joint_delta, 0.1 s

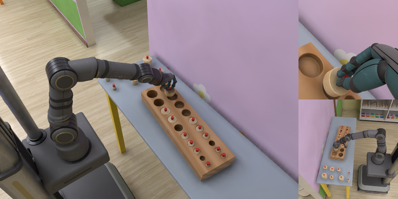R joints 17 7 9 111 19 17 -25, 544 -39 117, 15 0 -99, 99 1 15, 3, tips 13 31 105, 21 42 105, 5 50 106. Torso joints 369. Base. Camera 38 -693 939, 35 58 -74, 83 -55 -4

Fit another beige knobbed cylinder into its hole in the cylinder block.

R513526501492520469478497t500507498i500499500m500495498 B500500500
